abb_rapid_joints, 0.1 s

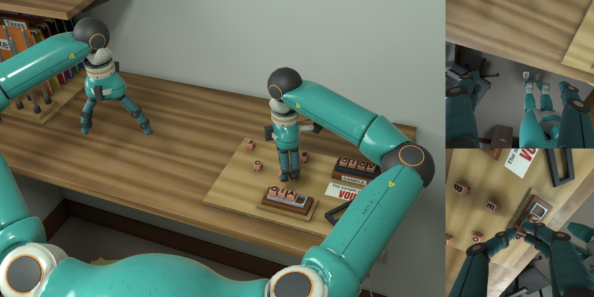R joints 120 63 -69 96 -75 101 41, 517 -157 981, -2 1 -100, -94 -35 2, 12, tips 0 -16 146, 12 12 146, -12 14 147. L joints 154 74 -100 92 -57 101 -42, 490 224 1106, 0 0 -100, 0 -100 0, 126, tips 0 75 145, 12 -74 147, -12 -74 147. Torso joints 378. Camera -449 -288 1867, 74 21 -64, 20 -98 -9
T_ROB_R: MoveAbsJ [119.6,63.5,-68.7,95.7,-75.2,100.5,40.7], vmax, fine, tool0;
T_ROB_R: g_MoveTo 11.6;
T_ROB_R: Set_thumb [0.0,-15.6,145.9];
T_ROB_R: Set_index [11.5,12.0,146.1];
T_ROB_R: Set_middle [-11.5,14.1,146.6];
T_ROB_L: MoveAbsJ [154.0,74.3,-99.6,91.6,-57.0,100.5,-42.1], vmax, fine, tool0;
T_ROB_L: g_MoveTo 126.1;
T_ROB_L: Set_thumb [0.0,75.1,145.4];
T_ROB_L: Set_index [11.5,-74.0,146.6];
T_ROB_L: Set_middle [-11.5,-74.0,146.6];
Set_torso [378.5];

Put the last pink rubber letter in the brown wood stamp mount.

T_ROB_R: MoveAbsJ [117.7,71.0,-68.0,102.8,-73.2,99.7,50.2], vmax, fine, tool0;
T_ROB_R: g_MoveTo 0.0;
T_ROB_R: Set_thumb [0.0,-11.6,144.9];
T_ROB_R: Set_index [11.5,12.7,146.2];
T_ROB_R: Set_middle [-11.5,9.1,145.6];
T_ROB_L: MoveAbsJ [154.0,74.2,-99.6,91.6,-57.0,100.6,-42.1], vmax, fine, tool0;
